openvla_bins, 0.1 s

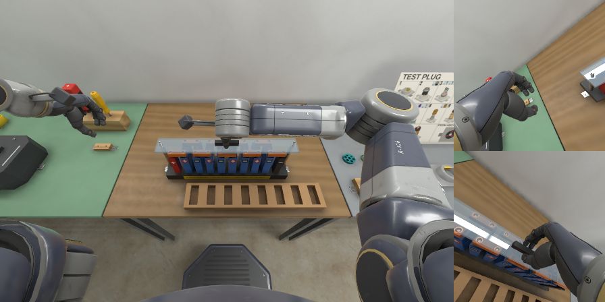R -2 -33 558, 0 58 81, 3 -81 58, 17, tips 15 30 125, 25 61 126, 7 62 125, -10 43 56, -22 42 51. L -382 -69 494, 0 58 81, 0 81 -58, 29, tips 14 -25 124, 24 -69 125, 6 -69 125, -10 -40 66, -21 -39 60. Base. Head 0 54. Camera 625, 0 -58 -81

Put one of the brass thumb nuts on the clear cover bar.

129 123 121 129 128 127 81 128 123 128 128 134 128 128 134 128 128 127 130 128 128 129 128 128 128 128 128 128 78 128 128 128 128 128 128 128 128 128 128 128 128 128 128 128 128 128 128 128 128
